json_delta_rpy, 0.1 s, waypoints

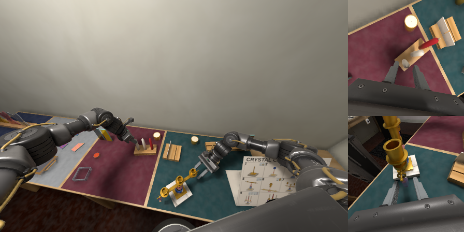R 358 -215 917, -22 75 -62, 96 29 1, 38. L 645 125 975, 15 -31 -94, -90 -44 0, 38. Base. Camera 131 -21 1618, 71 -18 -68, -25 -97 0

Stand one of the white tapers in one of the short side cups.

{"right": {"position": {"x": -0.2, "y": -0.5, "z": 0.0}, "rotation": {"roll": -0.2, "pitch": 0.1, "yaw": -0.1}}, "left": {"position": {"x": 2.9, "y": -4.7, "z": -30.5}, "rotation": {"roll": -0.9, "pitch": -0.4, "yaw": 0.0}}, "base": {"forward": 0.2, "left": 0.0, "turn_left": 0.0}}
